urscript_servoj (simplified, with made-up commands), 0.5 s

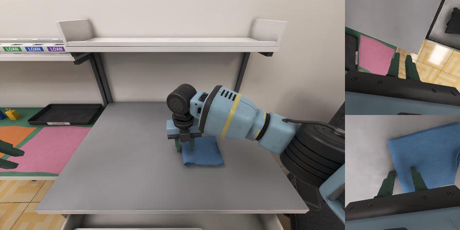R joints 118 10 -82 70 78 -98 59, 598 -47 134, 0 -9 -100, 1 -100 9, 39. L joints 134 79 -71 132 96 -93 -33, 428 334 297, 34 -8 -94, -94 -7 -33, 15. Torso joints 267. Base. Head 0 36. Camera 243 0 542, 81 0 -59, 0 -100 0
right: servoj([2.0649, 0.1689, -1.4290, 1.2259, 1.3668, -1.7162, 1.0288])
right: rq_move(166)
left: servoj([2.3330, 1.3826, -1.2393, 2.3020, 1.6798, -1.6316, -0.5810])
left: rq_move(220)
set_torso([0.267])
set_base([0.000, 0.000, 0.0000])
set_head([-0.0012, 0.6273])

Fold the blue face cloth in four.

right: servoj([2.0600, 0.1667, -1.4287, 1.2227, 1.3614, -1.7155, 1.0281])
right: rq_move(165)
left: servoj([2.3325, 1.3819, -1.2397, 2.3010, 1.6793, -1.6314, -0.5815])
set_head([-0.0023, 0.6297])
